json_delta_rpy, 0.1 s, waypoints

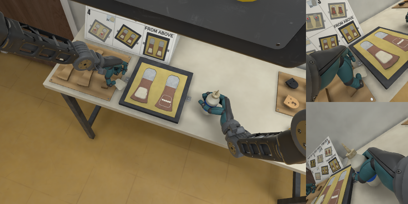R 183 -122 55, 23 92 -31, 97 -24 3, 16, tips 15 31 122, 20 61 123, 4 63 123, -12 65 121. L 153 224 32, -13 -24 -96, -97 24 7, 29, tips 16 -17 107, 16 -77 108, 6 -44 74, -10 -40 66. Base. Camera -280 -44 793, 45 12 -88, 35 -93 5

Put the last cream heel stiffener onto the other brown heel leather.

{"right": {"position": {"x": -0.3, "y": -0.3, "z": -0.5}, "rotation": {"roll": 0.4, "pitch": 0.2, "yaw": 0.0}, "grip": 0.16, "thumb": {"thumb_x": 0.0, "thumb_y": 0.5, "thumb_z": 0.8}, "index": {"index_x": 0.9, "index_y": -1.0, "index_z": 0.1}, "middle": {"middle_x": 0.0, "middle_y": 0.1, "middle_z": 0.0}}, "left": {"position": {"x": 1.1, "y": 4.5, "z": -10.8}, "rotation": {"roll": 3.7, "pitch": -1.0, "yaw": -3.3}, "thumb": {"thumb_x": -0.1, "thumb_y": 0.5, "thumb_z": -0.3}, "index": {"index_x": 0.0, "index_y": -0.1, "index_z": 0.0}, "middle": {"middle_x": 0.0, "middle_y": -0.1, "middle_z": -0.7}, "ring": {"ring_x": 0.0, "ring_y": -0.4, "ring_z": -1.0}}, "base": {"forward": 0.2, "left": -0.5, "turn_left": 0.0}}
